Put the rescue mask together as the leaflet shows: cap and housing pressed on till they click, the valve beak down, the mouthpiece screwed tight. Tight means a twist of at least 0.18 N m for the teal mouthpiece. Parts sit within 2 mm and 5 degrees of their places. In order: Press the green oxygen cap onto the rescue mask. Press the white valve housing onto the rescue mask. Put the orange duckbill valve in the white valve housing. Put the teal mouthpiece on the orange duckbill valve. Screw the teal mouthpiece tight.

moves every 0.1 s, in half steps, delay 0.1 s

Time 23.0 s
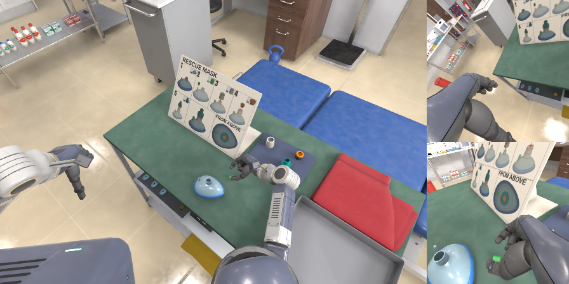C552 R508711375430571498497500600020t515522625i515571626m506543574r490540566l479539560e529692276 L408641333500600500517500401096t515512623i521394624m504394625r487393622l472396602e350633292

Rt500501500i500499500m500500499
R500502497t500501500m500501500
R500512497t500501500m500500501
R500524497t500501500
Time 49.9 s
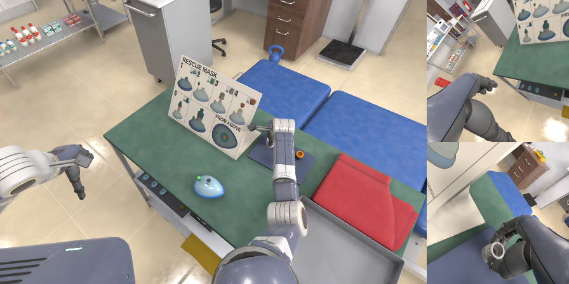C552 R550713415500600500515500599022t515528624i524565625m506566625r490541563l479539557e541667311 L408641333500600500517500401096t515512623i521394624m504394625r487393622l472396602e350633292

R462456451t502526491r500500497l500500498e508526467
R443464427l500500498
R433472413498502501500
R424480407498502501500r500501497l500501498
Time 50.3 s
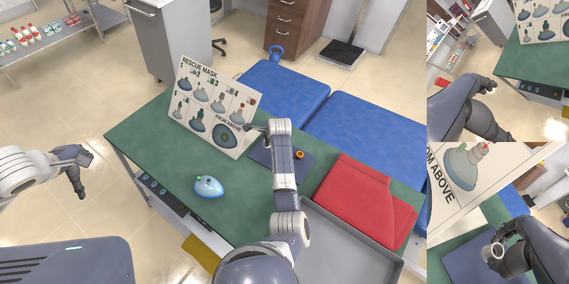C552 R543704406500600501515499599022t515528624i524564625m506566625r490540560l479539554e542673304 L408641333500600500517500401096t515512623i521394624m504394625r487393622l472396602e350633292

R419484408498502501500
R414484414498502501500
R409484420e472528468
R402482428497502500500r500501499l500501499e473520480
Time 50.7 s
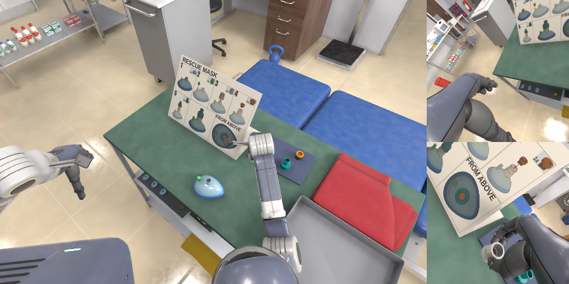C552 R525700386500600501517499599022t515528624i524564625m506566625r490541557l479540552e536684292 L408641333500600500517500401096t515512623i521394624m504394625r487393622l472396602e350633292

R396482434e471514491
R397484441498502501500e471510501
R400486449t503526490r499501499e473504510
R411488458e477500516
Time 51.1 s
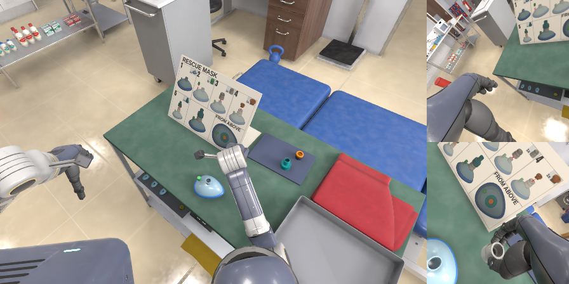C552 R504696372500600501519499598022t515528624i524564625m506566625r490542557l478541551e530688288 L408641333500600500517500401096t515512623i521394624m504394625r487393622l472396602e350633292

R426494465
R446502472
R464508481500502500500
R480508490
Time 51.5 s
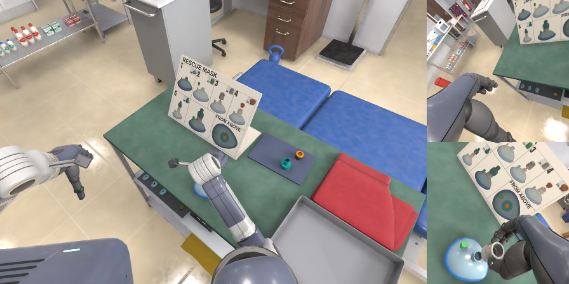C552 R487695365500600500519500598022t515528624i524564625m506566625r489543556l478541551e525688290 L408641333500600500517500401096t515512623i521394624m504394625r487393622l472396602e350633292

R494504495
R500500497498498501500
hold
R502498499500500500500
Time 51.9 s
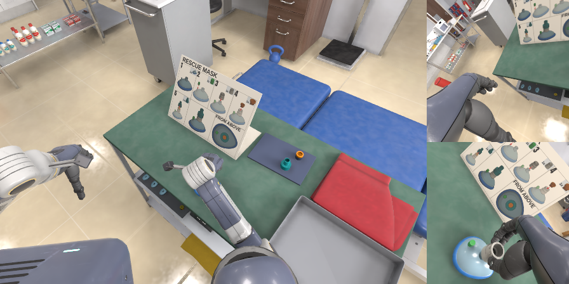C552 R484696364500600500519500598022t515528624i524564625m506566625r489543556l478541551e524688290 L408641333500600500517500401096t515512623i521394624m504394625r487393622l472396602e350633292

hold
hold
R499502498502500499500
R500504500
R500506500503500498500
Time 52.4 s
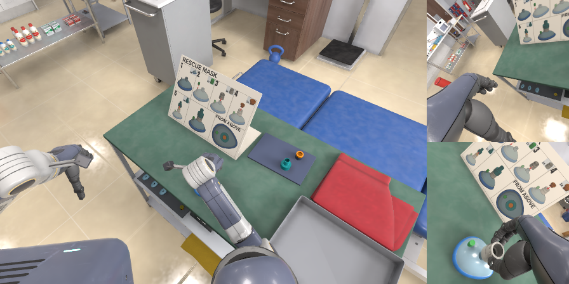C552 R484696364500600500520500598022t515528624i524564625m506566625r489543556l478541551e524688290 L408641333500600500517500401096t515512623i521394624m504394625r487393622l472396602e350633292

R500506497502500496500
R500506497
R500508497
R500510497
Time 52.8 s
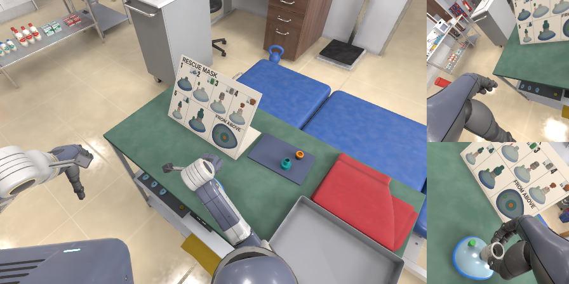C552 R484698364502600501520498598022t515528624i524564625m506566625r489543556l478541551e524689289 L408641333500600500517500401096t515512623i521394624m504394625r487393622l472396602e350633292

R502510499
R502510499
R502510499t504526491m499486494l500501500
R502510499
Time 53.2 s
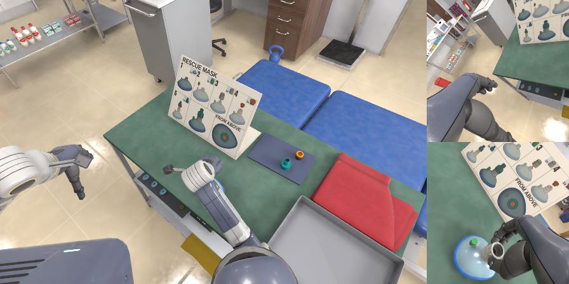C552 R484700364502600501519498598022t515528624i524564625m506566625r489543556l478541551e523690287 L408641333500600500517500401096t515512623i521394624m504394625r487393622l472396602e350633292

R500510497
R500510497
R502508499
R502510499
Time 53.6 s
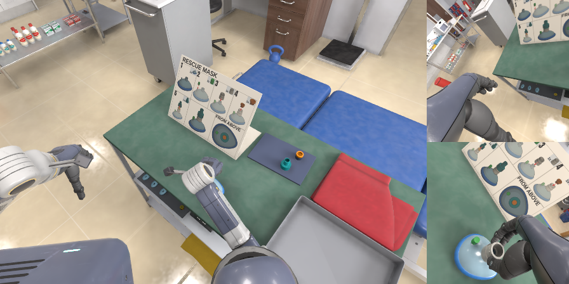C552 R484702364502600501519498598022t516528624i524564625m505565625r489543556l478542551e523690285 L408641333500600500517500401096t515512623i521394624m504394625r487393622l472396602e350633292

R502514499
R502516499
R502520499
hold
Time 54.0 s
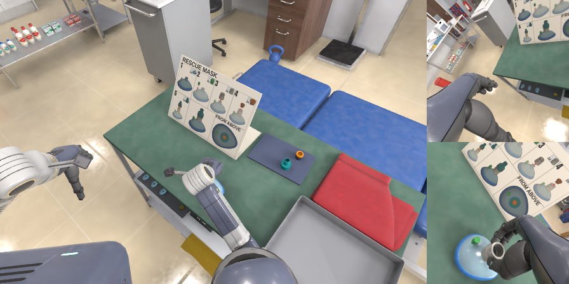C552 R484703364502600502519497598022t516528624i524564625m505565624r489543556l478542551e523691285 L407641333500600500517500401096t515512623i521394624m504394625r487393622l472396602e350633292

R503500500500500500500t502527491m500489496
R502500499
hold
hold
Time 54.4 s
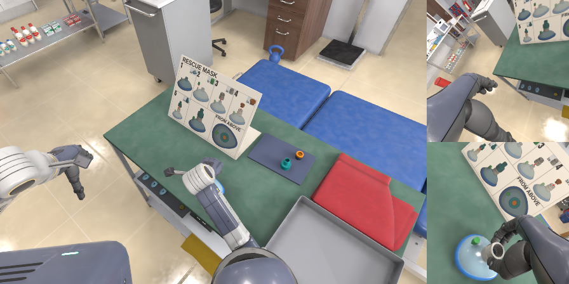C552 R484703364502600502519497598022t515527624i524564625m505565624r489543556l478542551e523691285 L407641333500600500517500401096t515512623i521394624m504394625r487393622l472396602e350634292

hold
hold
R500502497497500500500t502522493i498489497m500490496
Rt501509498i499496499m500496499
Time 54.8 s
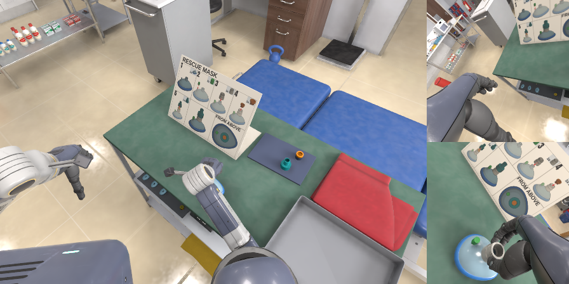C552 R484703364502600503519497598022t515527624i524564625m505565625r489543556l478542551e523691284 L407641333500600500517500401096t515512623i521394624m504394625r487393622l472396602e350633292

R500502497500500500500t500499500i500501500m500501500
Rt500498500i500502500m500502500
Rt500497500i500503500m500503500
R500496497t500496500i500504500m500504500
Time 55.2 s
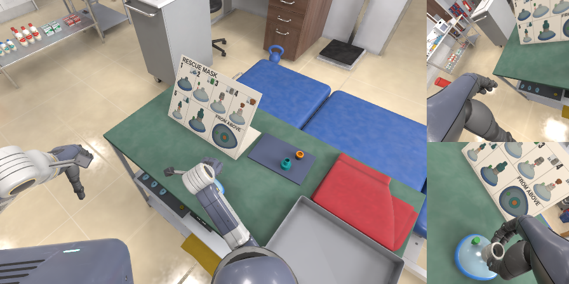C552 R484703364502600502520498598026t515526624i524566625m505567625r489543556l478542551e523691285 L408641333500600500517500401096t515512623i521394624m504394625r487393622l472396602e350633292

R500478497t500492500i500509500m500509500r500499504l500500502
R506460501t500494500i500507500m501507500l501498505
R534454510i500505500m501504500r500498507l501497506
R567460521l501499503
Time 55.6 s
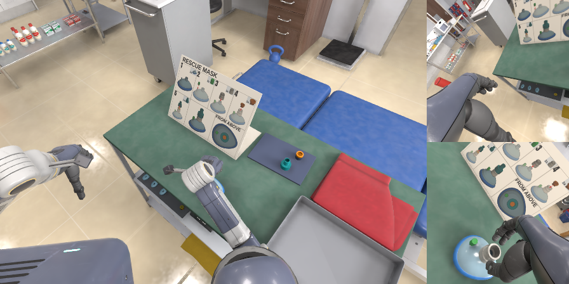C552 R485698364502600502520498598040t515519624i524574625m505575625r490542559l478542553e523690288 L408641333500600500517500401096t515512623i521394624m504394625r487393622l472396602e350633292

R594478532498500501500r500501503l500500502
R610496537r500500502l500500502e534492493
R617506540r500500502e536492492
R617508540
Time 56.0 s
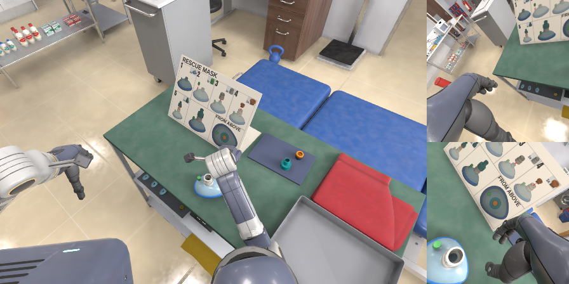C552 R503694371501600501519499598042t515518624i524575625m506575625r490541564l478540557e529688288 L408641333500600500517500401096t515512623i521394624m504394625r487393622l472396602e350633292

R615506538500500500500l501500501
R615506538r500499501
R615506538500500500500
R615506538l500499501e542474517
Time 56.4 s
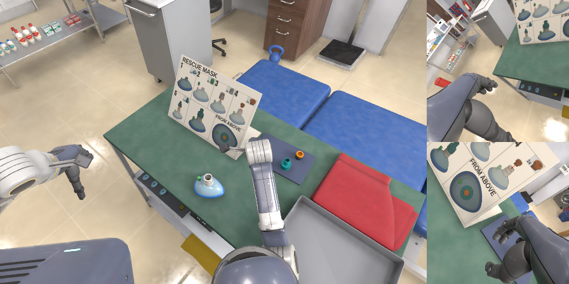C552 R529695380501600500519500598042t515518624i524575625m506575625r490541565l479540559e536685288 L408641333500600500517500401096t515512623i521394624m504394625r487393622l472396602e350633292

R614506539501500502500e544468520
R613506538
R609506535500500500500
R599506532
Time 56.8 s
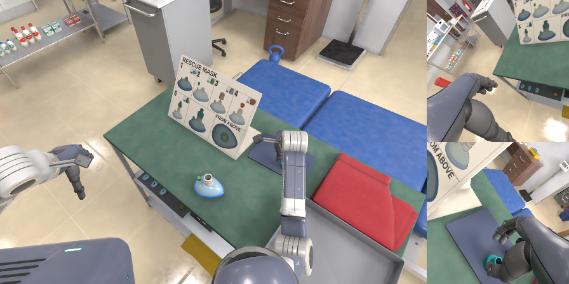C552 R554697388500600500519500598042t515518624i524575625m506575625r490540566l478539560e545679293 L408641333500600500517500401096t515512623i521394624m504394625r487393622l472396602e350633292

R584508528
R565510522
R542514514
R525516507
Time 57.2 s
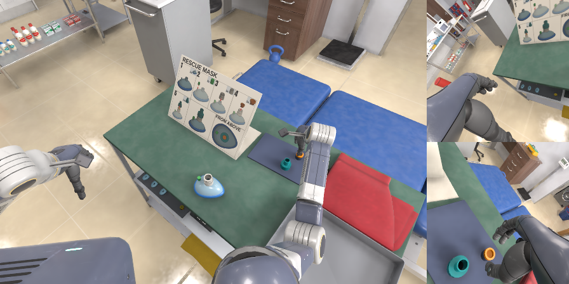C552 R574699395500600499519501598042t515518624i524575625m506575625r490540566l478539560e551671298 L408641333500600500517500401096t515512623i521394624m504394625r487393622l472396602e350633292

R511510502
hold
hold
hold
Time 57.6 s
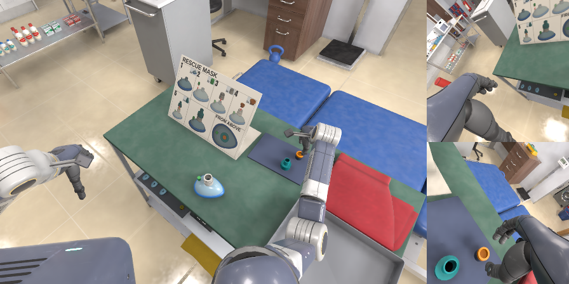C552 R577702396500600499519501598042t515518624i524575625m506575625r490540566l478539560e551670299 L408641333500600500517500401096t515512623i521394624m504394625r487393622l472396602e350633292

R497514500
R497530500
R497542500
R498544501
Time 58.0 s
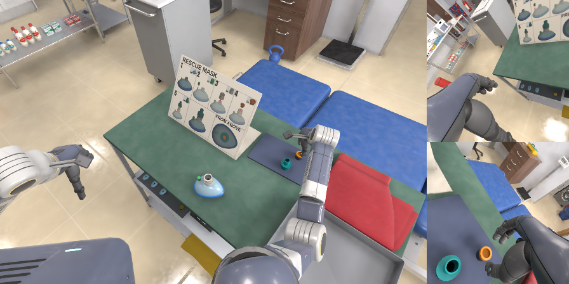C552 R577705396500600499519501598042t515518624i524575625m506575625r490540566l478539560e551671299 L408641333500600500517500401096t515512623i521394624m504394625r487393622l472396602e350633292

R498538501
R497526500
R499512498
hold
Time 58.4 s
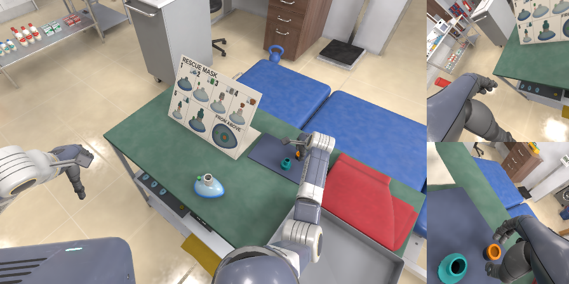C552 R577714397500600499519501598042t515518624i524575625m506575625r490540566l478539560e549672299 L408641333500600500517500401096t515512623i521394624m504394625r487393622l472396602e350633292

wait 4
R499496498
hold
hold
hold
Rt500504500i500495500m500496500
R499498498501500502500
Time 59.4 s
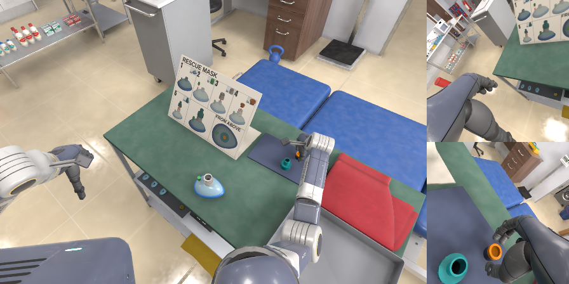C552 R577714397500600499519501598042t515518624i524575625m506575625r490540566l478539560e549672299 L408641333500600500517500401096t515512623i521394624m504394625r487393622l472396602e350633292

Rt500504500i500495500m500496500
Rt500504500i500495500m500496500
R500496497i500495500m500496500
Rt500503500i500495500m500496500
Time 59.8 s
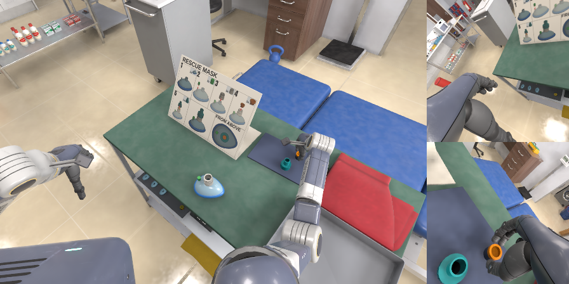C552 R577714397500600500519500598031t515523624i524568625m506570625r490540566l478539560e549672299 L408641333500600500517500401096t515512623i521394624m504394625r487393622l472396602e350633292

Rt500503500i500495500m500496500
Rt500504500i500495500m500496500
Ri500495500m500496500
Rt500499500i500499500m500496500
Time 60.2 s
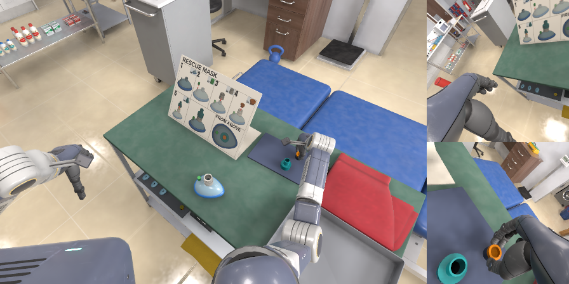C552 R577714397500600500519500598024t515525624i524563626m506565625r490540566l478539560e549672299 L408641333500600500517500401096t515512623i521394624m504394625r487393622l472396602e350633292

Rt500504499i499497499m500499499l501500499
Rt500511497i499495498m500497498r500500497l501501498
Rt501514497i499494498m500497498l501500497
Rm500496498l501500497
R499486498i499494498m500495498r500500497l501500497
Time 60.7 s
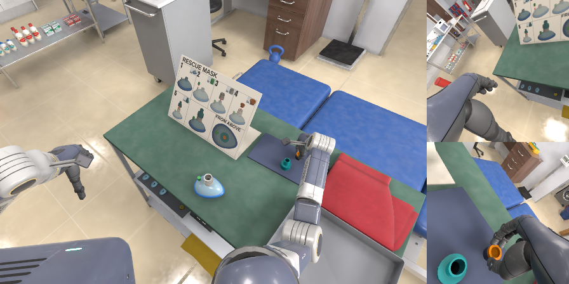C552 R577714397500600500519500598022t515527624i524562625m506565625r490540564l479539558e549672299 L408641333500600500517500401096t515512623i521394624m504394625r487393622l472396602e350633292

R499466498m500494498e511490502
R485444493500498500500t501512497i499493498r500500497l500500498
R461430483500494500500r500500497l500500498
R431436473500490500500t501513497l500500498
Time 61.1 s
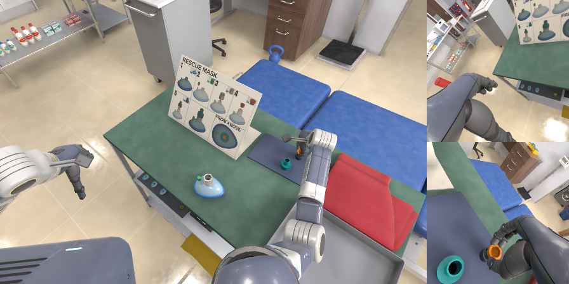C552 R576707397500600500518500598021t515527624i524562625m506564625r490540561l479539555e550671298 L408641333500600500517500401096t515512623i521394624m504394625r487393622l472396602e350633292

R404458462500488500500r500501497l500501498
R385476456500486500500l500501498
R380484455498484501500e471532474
R380484455498482501500e475526479
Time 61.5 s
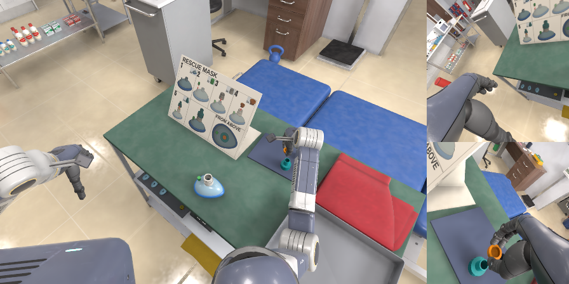C552 R557697390500600501510499600021t515527624i524562625m506564625r490540558l478540552e546678293 L408641333500600500517500401096t515512623i521394624m504394625r487393622l472396602e350633292

R381486454498482501500r500501499l500501499e473524483
R380488455498482501500
R380486455498482501500
R381486454500482500500r500502499l500501500
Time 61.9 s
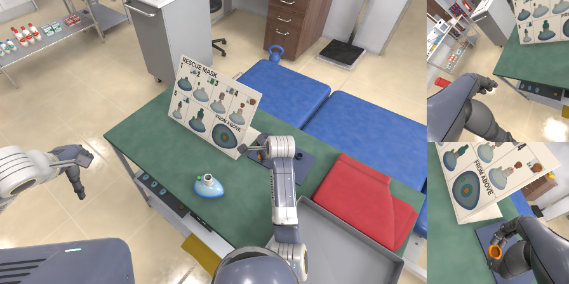C552 R531694381500600500497500600021t515527624i524562625m506564625r490541557l478541551e540683289 L408641333500600500517500401096t515512623i521394624m504394625r487393622l472396602e350633292

R381486454500482500500
R385486456498484501500
R391486460498486501500e484502512
R403490464500488500500e486500512
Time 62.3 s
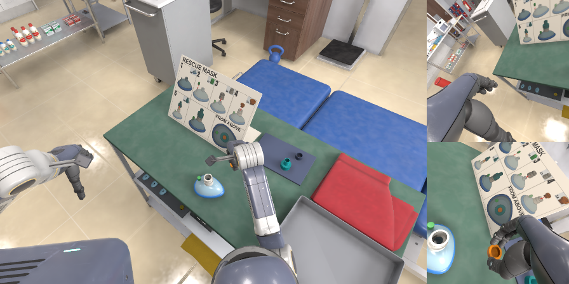C552 R505691371500600500484500599021t515527624i524562625m506564625r490543556l478542551e533687288 L408641333500600500517500401096t515512623i521394624m504394625r487393622l472396602e350633292

R419496469500490500500
R438502475
R460510482498496501500
R479510488
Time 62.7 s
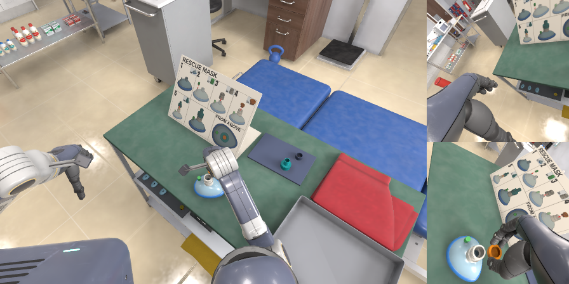C552 R487690365500600500477500597021t515527624i524562625m506564625r490543556l478542551e529687290 L408641333500600500517500401096t515512623i521394624m504394625r487393622l472396602e350633292

R495504496
R500500500501500502500
hold
hold
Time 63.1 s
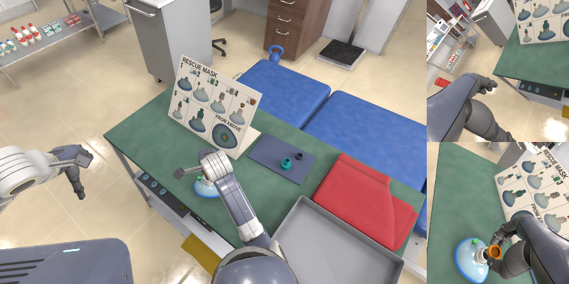C552 R484692364500600500476500597021t515527624i524562625m506564625r490543556l478542551e528688289 L408641333500600500517500401096t515512623i521394624m504394625r487393622l472396602e350633292

hold
hold
R503500498t502513497
hold
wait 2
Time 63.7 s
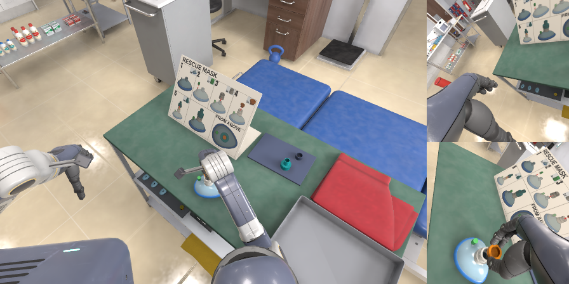C552 R484692364500600500476500597021t516527624i524562625m506564625r490543556l478542551e528688289 L408641333500600500517500401096t515512623i521394624m504394625r487393622l472396602e350633292

R500500497
R500502500
R500504500
R500506500
R502506499
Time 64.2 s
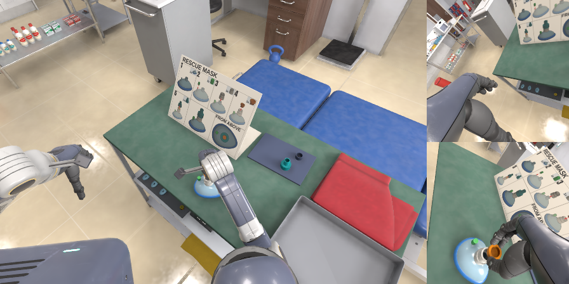C552 R484693364500600500476500597021t516527624i524562625m506564625r490543556l478542551e528688288 L408641333500600500517500401096t515512623i521394624m504394625r487393622l472396602e350633292

R502508499
R500508497
R500508497
R499510498
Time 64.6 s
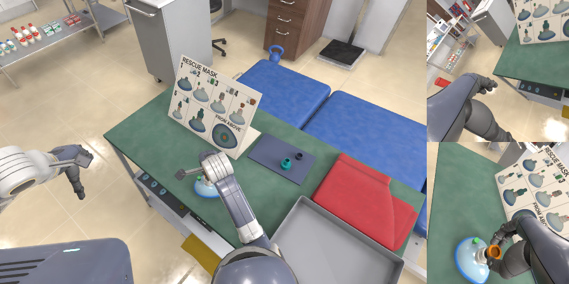C552 R484695364500600500476500597021t516527624i524562625m506564625r490543556l478542551e528689287 L408641333500600500517500401096t515512623i521394624m504394625r487393622l472396602e350633292

R499510498
R502510499
R502510499
R500508497
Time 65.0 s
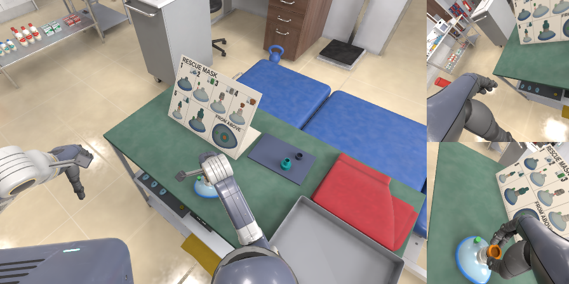C552 R484697364500600500476500597021t516527624i524562625m506564625r490543556l478542551e527689285 L408641333500600500517500401096t515512623i521394624m504394625r487393622l472396602e350633292

R500508497
R500506497
hold
R500502497
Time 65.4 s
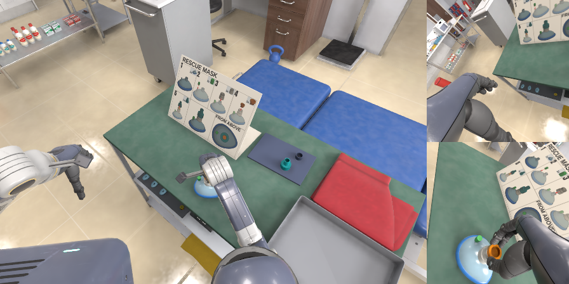C552 R484699364500600500476500597021t516527624i524562625m506564625r490543556l478542551e527690284 L408641333500600500517500401096t515512623i521394624m504394625r487393622l472396602e350633292

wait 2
Rt500507498i499496499m500497499
R502500499t500499500i500499500m500499500
R502498499t500498500i500502500m500502500
R500496497t500498500i500503500m500503500
R503478498t500497500i500504500m500504500
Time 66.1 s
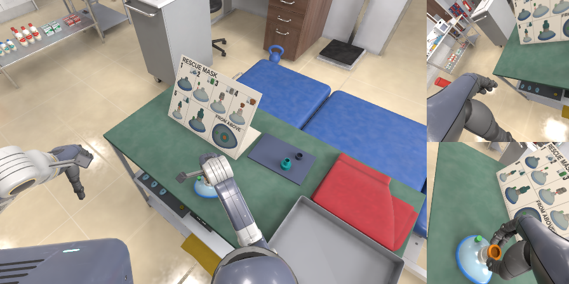C552 R484698364500600500476500597024t516525624i524563626m506566625r490543556l478542551e527690284 L408641333500600500517500401096t515512623i521394624m504394625r487393622l472396602e350633292

R513458501t500493500i500511500m500508500r500499502l500499501
R549464514502498499500t499488500i500515500m500513500r500497503l501498505
R589482525t499491500r500498506l500499503e533488506
R615500531500496500500i499507500r500499504l501498506
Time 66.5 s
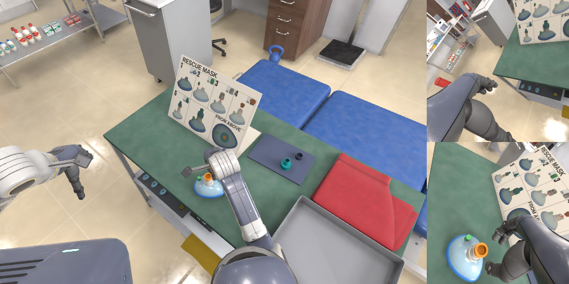C552 R492692367500600501475499597044t516517624i524576626m507576625r490541558l478540554e529688288 L407641333500600500517500401096t515512623i521394624m504394625r487393622l472396602e350633292

R625510534500496500500
R625516534500496500500r500500502
R623516535500494500500r500500502l500500502
R623516535500494500500
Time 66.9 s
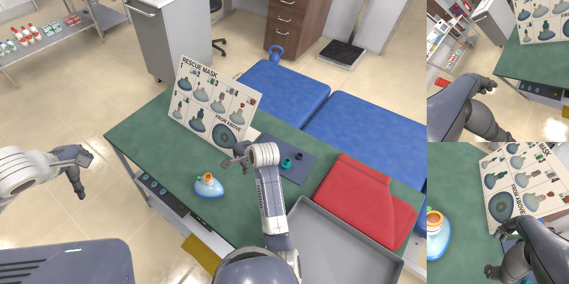C552 R519695374500600500472500596052t515513624i524580626m507580625r490540562l479539558e537686286 L408641333500600500517500401096t515512623i521394624m504394625r487393622l472396602e350633292

R623516535500496500500r500500502e545472512
R621516532502496499500r500500502
R614516529502496499500r500500502
R596516525
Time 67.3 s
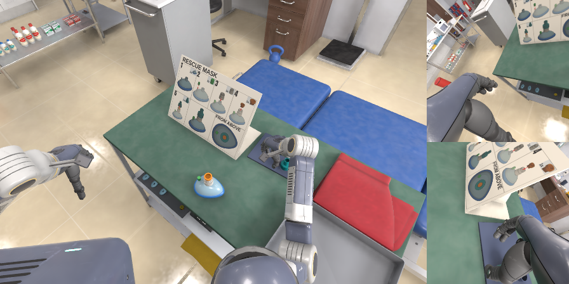C552 R546699382500600500468500595052t515513624i523580626m507580625r490540565l478539559e546680288 L408641333500600500517500401096t515512623i521394624m504394625r487393622l472396602e350633292

R577516521502498499500
R551518513
R529518506
R511510502
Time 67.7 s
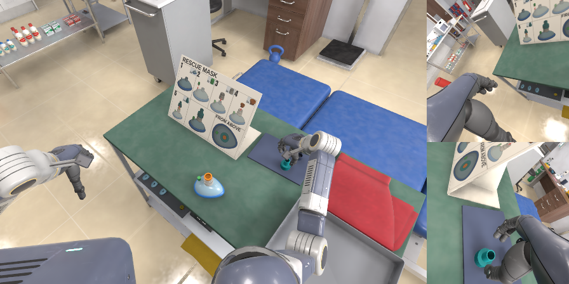C552 R561703386500600500467500594052t515513624i523580626m507580625r490540566l478539559e551675292 L408641333500600500517500401096t515512623i521394624m504394625r487393622l472396602e350633292

R503502500
R499498498500500500500
hold
R498500497
R498514497
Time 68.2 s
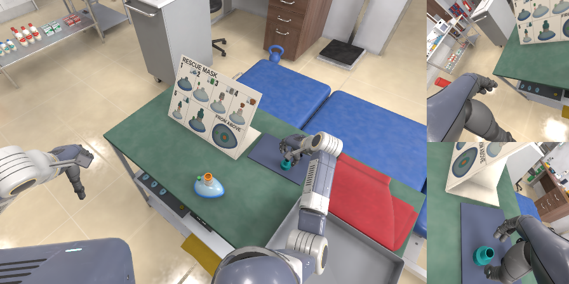C552 R562704386500600500467500594052t515513624i523580626m507580625r490540566l478539559e551675293 L408641333500600500517500401096t515512623i521394624m504394625r487393622l472396602e350633292

R499528498
R498540497
R498542497500502500500
R499534498
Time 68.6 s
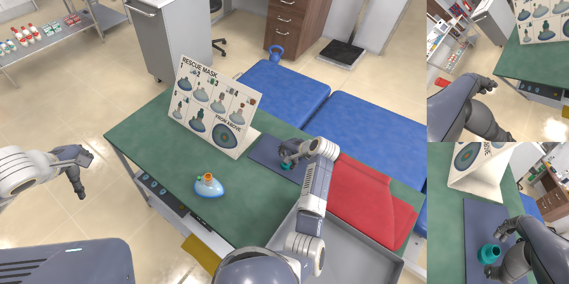C552 R561711386500600500467500594052t515513624i523580626m507580625r490540566l478539559e550676292 L408641333500600500517500401096t515512623i521394624m504394625r487393622l472396602e350633292

R499524498
R500512497
R499502496
hold
